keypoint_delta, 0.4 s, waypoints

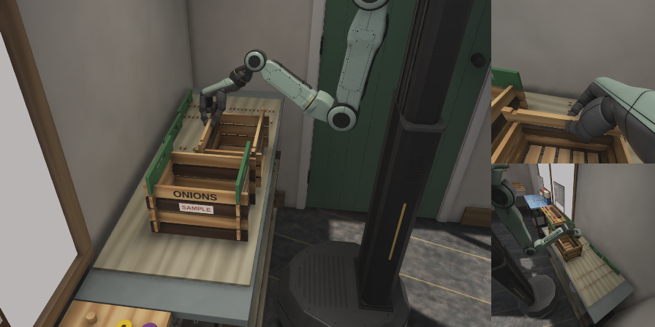R -130 743 1286, -17 90 -40, -93 -1 36, 0, tips 19 45 148, 23 68 151, 8 52 79, -13 46 71. Base. Camera 948, 0 58 81, 100 1 0

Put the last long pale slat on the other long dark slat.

R500511500t502516495i502483494m500500501r500500500 B500500500
